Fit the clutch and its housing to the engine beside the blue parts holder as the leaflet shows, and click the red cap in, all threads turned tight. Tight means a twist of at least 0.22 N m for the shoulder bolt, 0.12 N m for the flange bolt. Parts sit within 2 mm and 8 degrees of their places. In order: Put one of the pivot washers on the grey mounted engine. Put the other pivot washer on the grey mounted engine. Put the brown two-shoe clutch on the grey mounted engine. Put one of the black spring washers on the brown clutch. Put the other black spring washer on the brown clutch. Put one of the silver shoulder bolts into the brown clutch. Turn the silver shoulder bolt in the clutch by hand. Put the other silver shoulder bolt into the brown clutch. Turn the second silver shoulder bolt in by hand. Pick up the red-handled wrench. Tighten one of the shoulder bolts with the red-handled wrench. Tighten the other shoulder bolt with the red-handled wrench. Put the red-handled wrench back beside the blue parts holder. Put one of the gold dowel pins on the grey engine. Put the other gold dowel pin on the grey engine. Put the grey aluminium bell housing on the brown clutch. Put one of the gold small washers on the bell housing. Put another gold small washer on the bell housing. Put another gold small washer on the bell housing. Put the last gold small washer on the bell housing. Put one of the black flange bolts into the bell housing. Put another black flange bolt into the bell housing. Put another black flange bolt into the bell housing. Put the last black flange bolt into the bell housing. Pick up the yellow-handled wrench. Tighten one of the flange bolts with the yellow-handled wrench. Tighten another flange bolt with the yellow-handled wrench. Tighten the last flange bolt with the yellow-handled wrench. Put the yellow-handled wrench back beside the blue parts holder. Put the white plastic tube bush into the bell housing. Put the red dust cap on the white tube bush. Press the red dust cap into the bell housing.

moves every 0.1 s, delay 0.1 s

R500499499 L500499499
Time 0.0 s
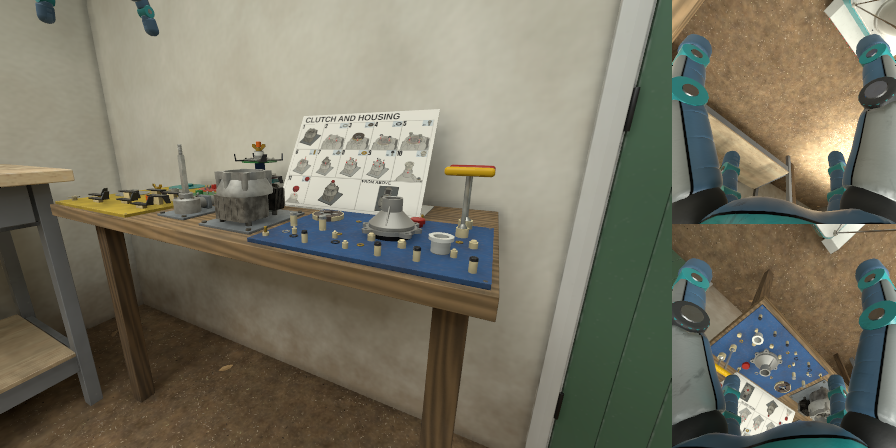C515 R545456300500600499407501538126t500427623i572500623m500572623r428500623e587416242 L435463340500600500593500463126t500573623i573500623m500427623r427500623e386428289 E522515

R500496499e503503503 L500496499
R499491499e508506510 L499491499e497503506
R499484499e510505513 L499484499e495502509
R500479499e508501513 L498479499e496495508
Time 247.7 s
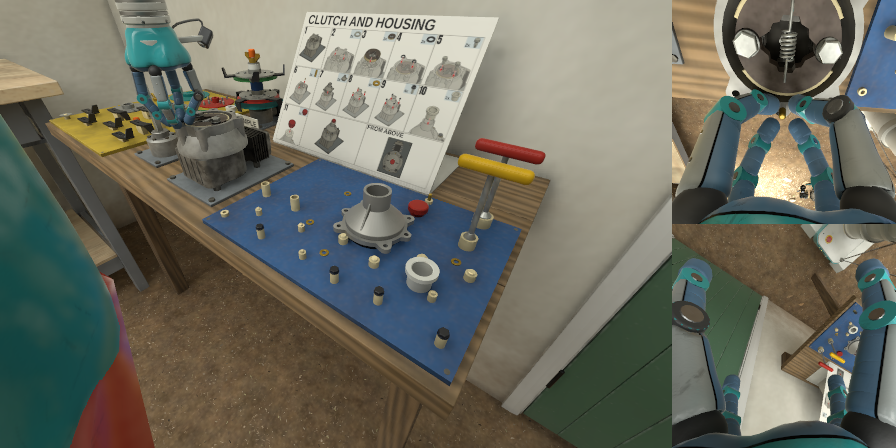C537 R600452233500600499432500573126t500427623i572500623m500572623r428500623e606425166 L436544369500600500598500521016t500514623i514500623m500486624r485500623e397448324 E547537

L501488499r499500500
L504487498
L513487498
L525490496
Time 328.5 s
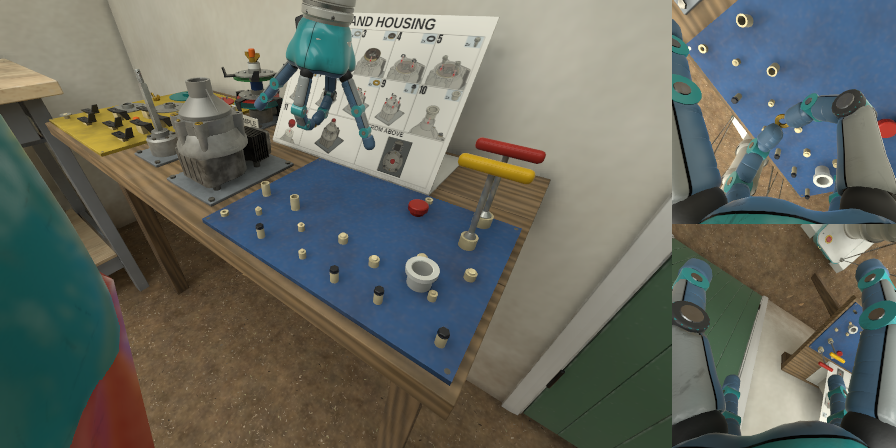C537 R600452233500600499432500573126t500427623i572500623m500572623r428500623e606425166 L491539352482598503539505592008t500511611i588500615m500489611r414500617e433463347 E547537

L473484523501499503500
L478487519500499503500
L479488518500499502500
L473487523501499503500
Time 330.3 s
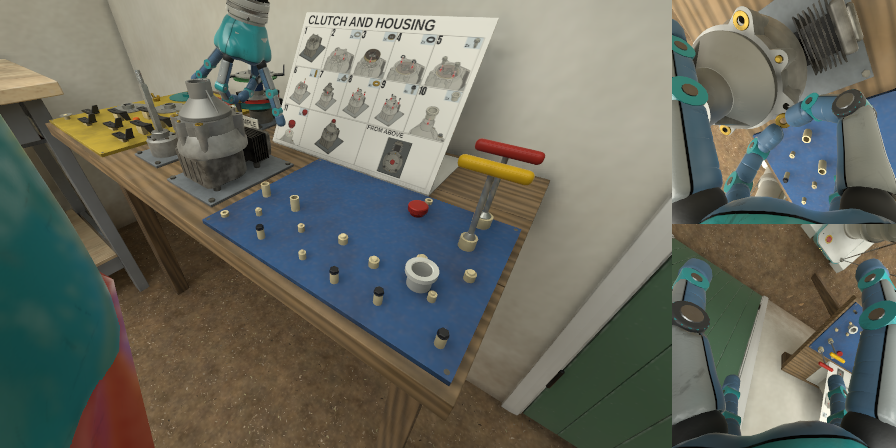C537 R600452233500600499432500573126t500427623i572500623m500572623r428500623e606425166 L458540381469595505535507594008t500511611i587500616m500490610r414500617e418461342 E547537

L499507499
L498509499500500501500
L497508500
L497506500
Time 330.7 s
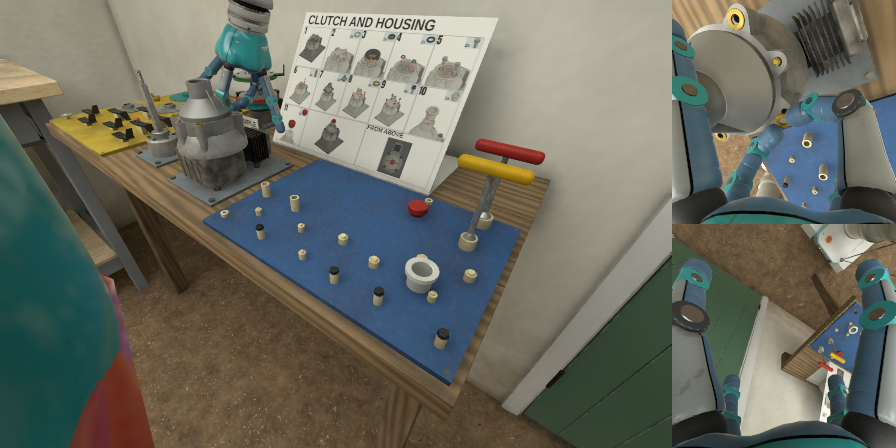C537 R600452233500600499432500573126t500427623i572500623m500572623r428500623e606425166 L458544380468595505534507594008t500511611i587500616m500490610r414500617e418462342 E547537

L498504500m500504498
hold
hold
Lt500498499i501500499m500503498
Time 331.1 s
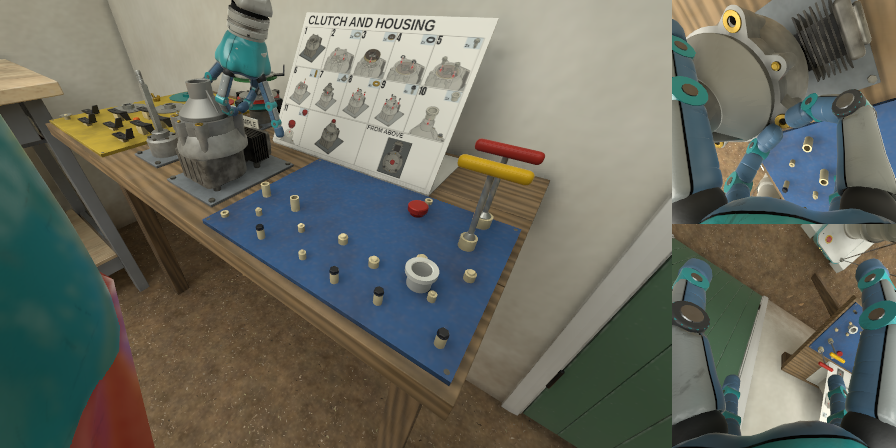C537 R600452233500600499432500573126t500427623i572500623m500572623r428500623e606425166 L457545381468595505534507594008t500511611i587500616m500489611r414500617e419463343 E547537

Lt500499500m500501499
Lt500501500i501500500m500499500
Lt500503500m500498500
Lm500498500
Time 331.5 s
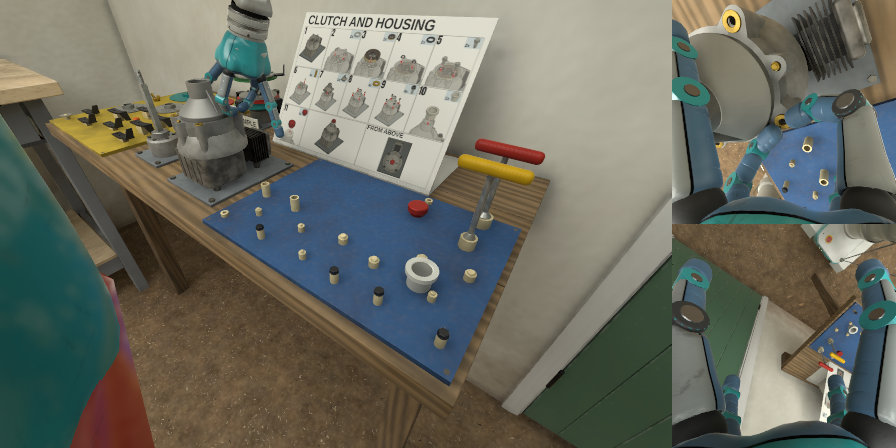C537 R600452233500600499432500573126t500427623i572500623m500572623r428500623e606425166 L457545381468595505534507594009t500511610i586500617m500489611r414500617e419463343 E547537

Lm500498500
Lt500502501i499500501
hold
Li499500500
Li503500497r497500498
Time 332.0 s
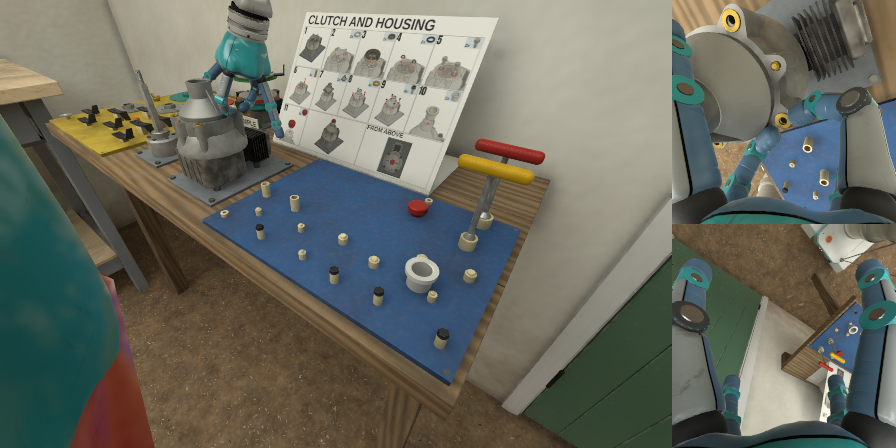C537 R600452233500600499432500573126t500427623i572500623m500572623r428500623e606425166 L457546381468595505534507594014t500514611i587500616m500487611r414500617e419463343 E547537

Li505500496r494500495
L500498499i505500496r494500495
L501494499i510500492r494500495
L502489499i508500493r493500494
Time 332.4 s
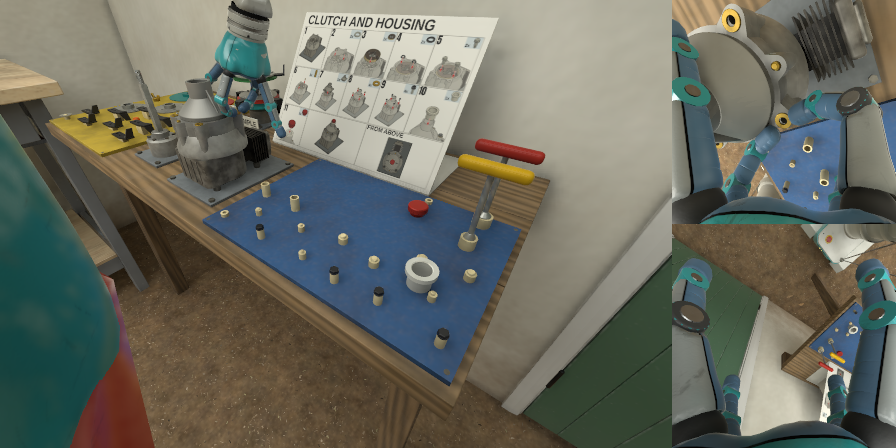C537 R600452233500600499432500573126t500427623i572500623m500572623r428500623e606425166 L457545381468595505534507594014t500514611i586500617m500486611r411500614e419463343 E547537

L502483499i508500494
L502478499r497500497
L501474499i505500496r497500497
L500473499r497500497
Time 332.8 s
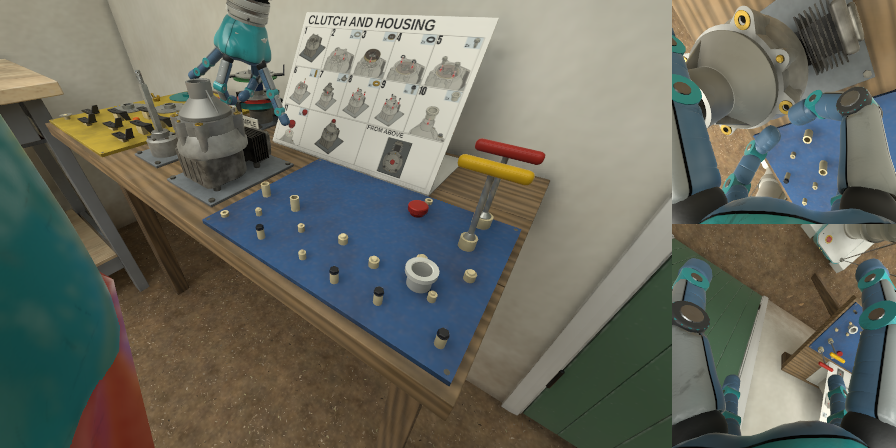C537 R600452233500600499432500573126t500427623i572500623m500572623r428500623e606425166 L458539380468595505535507594014t500514611i592500612m500486611r406500611e418461342 E547537

L500478500i503500497r498500498
L499485500
L499492500
Li503500497r498500498
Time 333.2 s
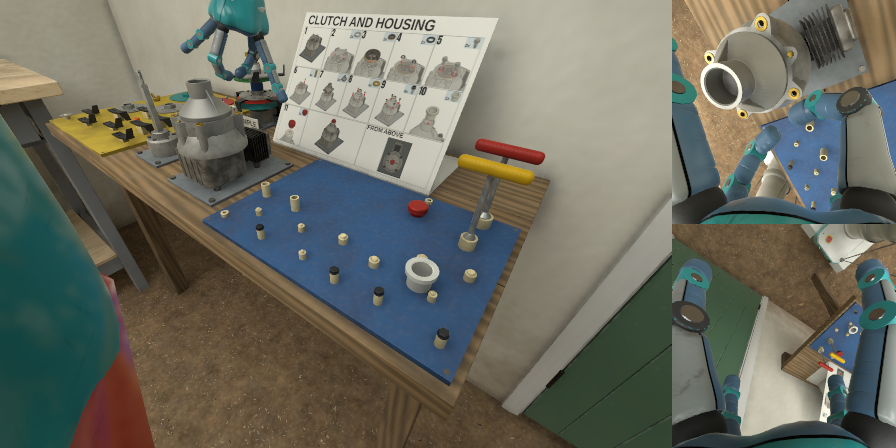C537 R600452233500600499432500573126t500427623i572500623m500572623r428500623e606425166 L459530381468595505535507594014t500514611i595500610m500486611r407500612e416458341 E547537

L500498499i503500497
Lr498500498
Lr498500498
Lr498500498
Lt500503502i502500498m500497502r498500498
Lt500515511i497500503m500485511r503500502
Lt500534515i488500508m500464515r510500506
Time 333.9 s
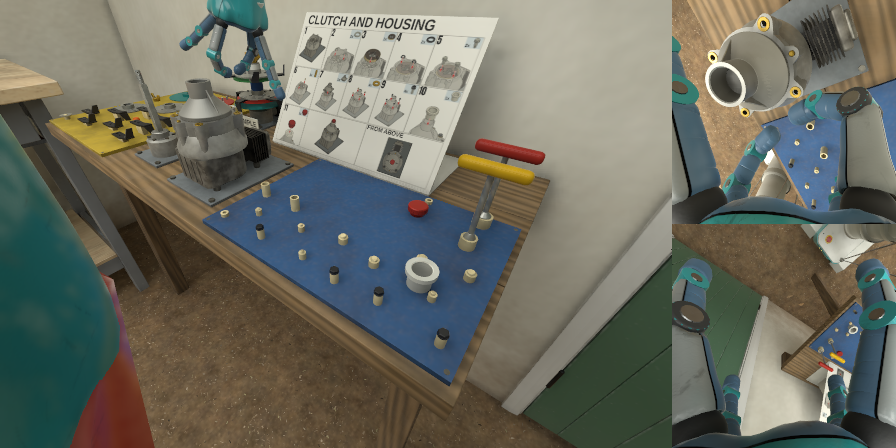C537 R600452233500600499432500573126t500427623i572500623m500572623r428500623e606425166 L459530380468595505535507594015t500515611i594500611m500486611r410500614e416457341 E547537

Lt500545511i482500511m500450510r514500508
Lt500542501i483500509m500456501r512500505
Lt500527497r506500502
Lm500488497
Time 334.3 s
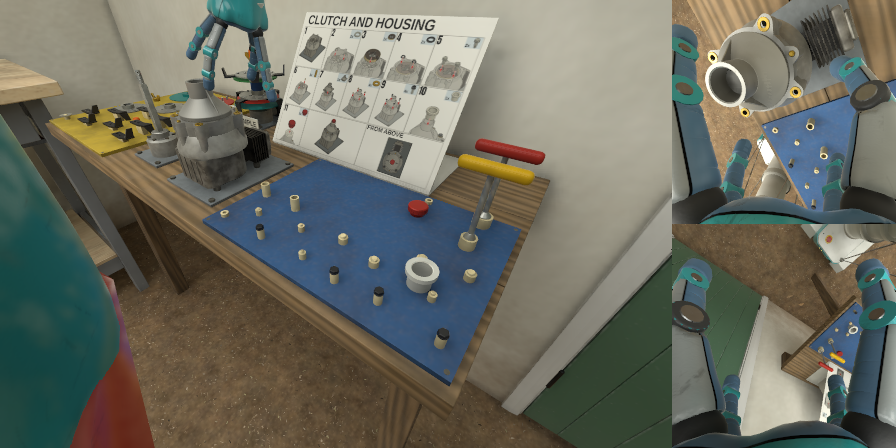C537 R600452233500600499432500573126t500427623i572500623m500572623r428500623e606425166 L459530380468595505535507594108t500560626i578500621m500439626r425500624e416457341 E547537

hold
hold
L500497499t500491500i491500501m500509500r508500500
L500495499t500488500i487500500m500512500r512500500
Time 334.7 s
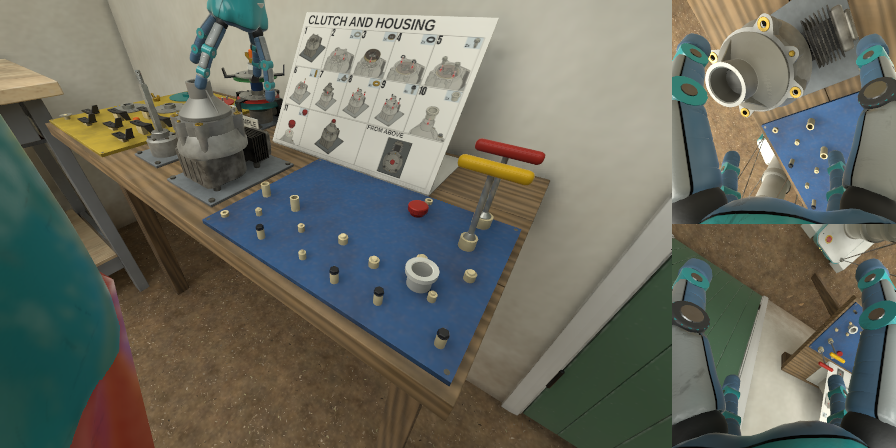C537 R600452233500600499432500573126t500427623i572500623m500572623r428500623e606425166 L459530380468595505535507594126t500573623i573500623m500427623r428500623e416457341 E547537

L500494497t500489500i488500500m500511500
L501494495t500492499i490500499m500510499r509500499
L502495492t500494500i489500500m500511500r510500500
L503497489t500495500i488500500m500511500r511500500
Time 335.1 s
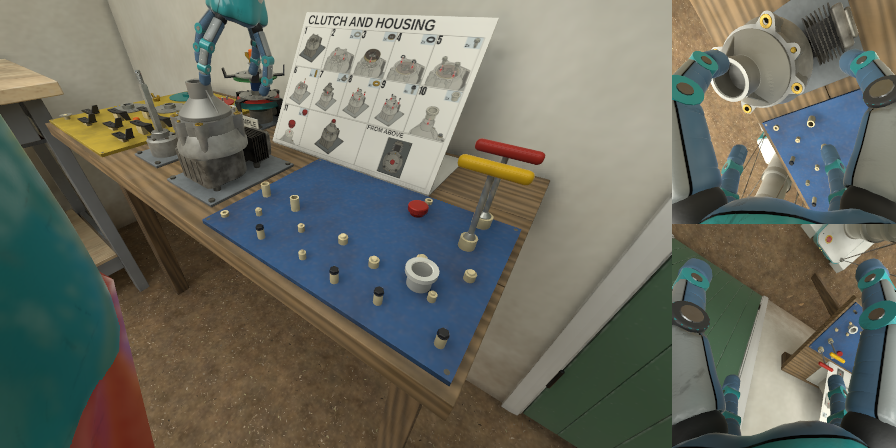C537 R600452233500600499432500573126t500427623i572500623m500572623r428500623e606425166 L459528379468595505535507594105t500559624i559500623m500441623r441500624e416457340 E547537

L503500487t500494500i488500500m500512500r511500500
L504503485t500493500i488500500m500512500r511500500
L505506482t500492500i488500500m500512500r511500500
L505508480t500492500i488500500m500512500r512500500
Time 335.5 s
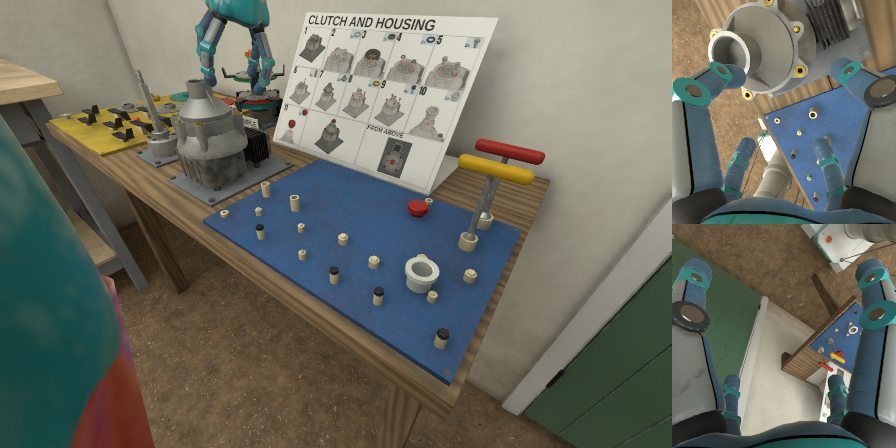C537 R600452233500600499432500573126t500427623i572500623m500572623r428500623e606425166 L461528374468595505535507594084t500552623i545500623m500455623r453500624e415457340 E547537

L505509479500500499500t500492500i488500500m500512500r512500500
L505510479499500498500t500491500i488500500m500512500r512500500
L505510480499501496500t500488500i488500500m500513500r513500500
L505510481499501495500t500488500i487500500m500513500r513500500
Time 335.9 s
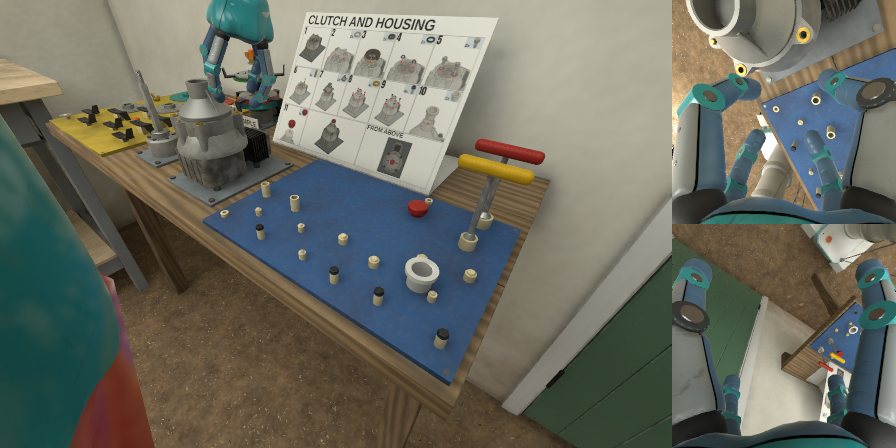C537 R600452233500600499432500573126t500427623i572500623m500572623r428500623e606425166 L463533365469595505535507594059t500542624i531500623m500469623r467500624e414457340 E547537

L504508484499501494500t500487500i494500500m500506500r512500500
L503507486498501495500t500487499i494500499m500506499r507500499
L503506488499502495500t500491499i497500499m500503499r503500499
L503506488499502495500t500491496i483500493m500517493r516500493
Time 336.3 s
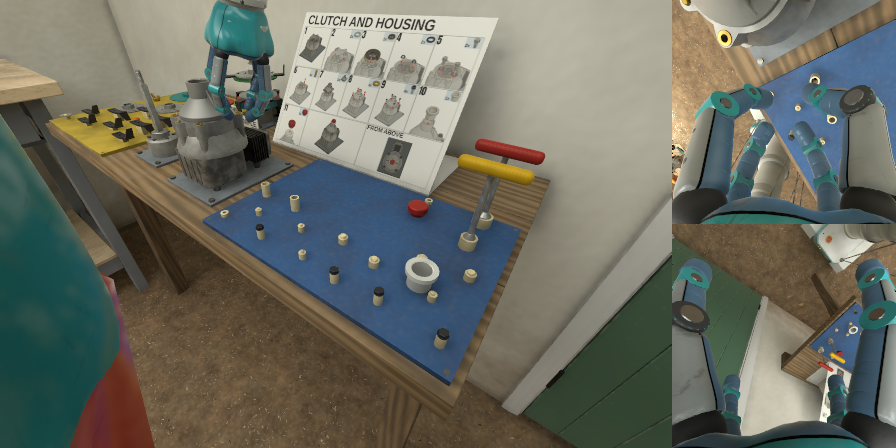C537 R600452233500600499432500573126t500427623i572500623m500572623r428500623e606425166 L465537358477597503537506593033t500526623i521500623m500479623r480500624e412457339 E547537

L502506489499501496500t500497500i498500500m500502500r501500500
L502506489499501496500t500494498i492500496m500508496r509500496
L503506489499501495500t500483492i480500487m500520487r521500486
L503507488499501495500t500501501i502500501m500498501r498500501
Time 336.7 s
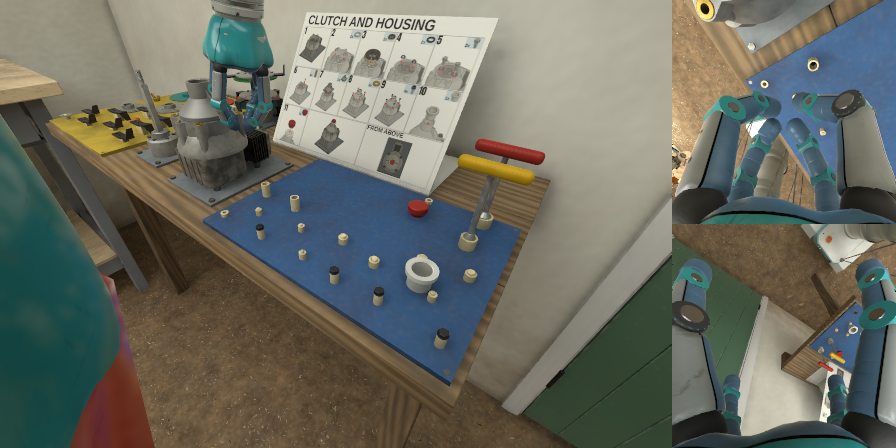C537 R600452233500600499432500573126t500427623i572500623m500572623r428500623e606425166 L467540354483599502539504592017t500518622i512500621m500488621r487500621e410458338 E547537

L503508485499502494500t500505504i511500505m500490505r489500505
L504510483499502493500m500490505
L504512481499502493500i507500503
L505513479498502492500
